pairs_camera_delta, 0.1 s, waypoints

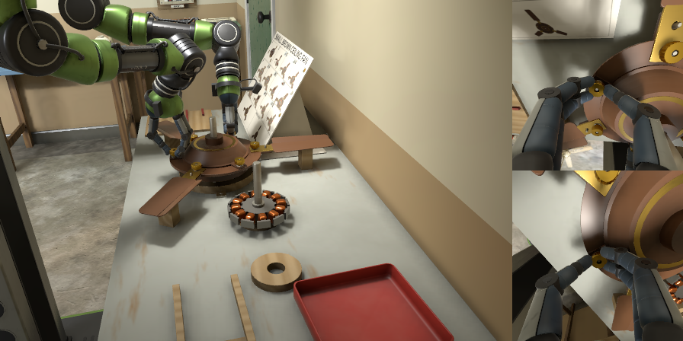R -203 -53 1101, 11 89 44, 97 -1 -22, 11, tips 0 -15 144, 12 12 145, -12 14 146. L -67 -105 1194, 2 86 51, 7 51 -86, 12, tips 0 16 144, 12 -13 146, -12 -12 146. Base. Camera 526, -4 -89 -45

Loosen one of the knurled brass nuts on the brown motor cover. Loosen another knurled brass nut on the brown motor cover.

R: position x=+0 y=-2 z=-3 rotation rx=-0.9 ry=-12.6 rz=-5.3 grip=+2 thumb thumb_x=+0 thumb_y=-2 thumb_z=+0 index index_x=+0 index_y=+2 index_z=+0 middle middle_x=+0 middle_y=+2 middle_z=+0 | L: position x=+3 y=+0 z=+0 rotation rx=-2.1 ry=-41.0 rz=-21.3 grip=-12 thumb thumb_x=+0 thumb_y=-9 thumb_z=-4 index index_x=+0 index_y=+8 index_z=-3 middle middle_x=+0 middle_y=+7 middle_z=-2 | base forward=+0 left=+0 turn_left=+0.0
